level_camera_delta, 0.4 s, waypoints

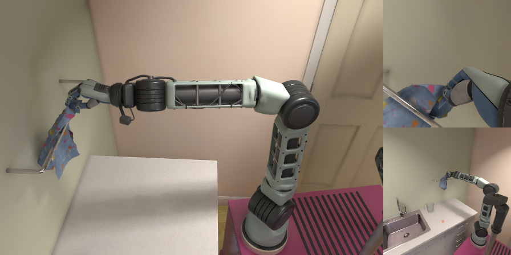R -314 581 723, -77 64 4, -64 -77 4, 0, tips 16 43 99, 13 53 106, 3 41 102, -10 42 102, -23 44 92. Camera 1900, 1 67 74, 100 -1 0

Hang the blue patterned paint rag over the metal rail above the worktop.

R539555496499500490500t501517489i504478491m500498500l500501500
